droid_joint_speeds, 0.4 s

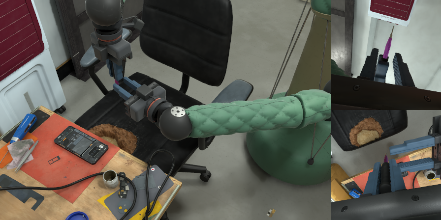R joints 94 63 -99 92 91 -84 40, 817 -504 207, 0 0 -100, 20 98 0, 15. L joints 52 -16 -46 50 112 -56 -82, 822 -481 180, -20 -98 0, 98 -20 0, 28. Torso joints 633. Camera 1323 -9 817, -56 -37 -74, -54 84 -1

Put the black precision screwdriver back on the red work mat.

[0.00, 0.00, 0.00, 0.00, 0.00, 0.00, 0.00, 1.00, 0.02, -0.08, 0.01, -0.09, -0.01, 0.01, -0.04, 0.74, 0.000]
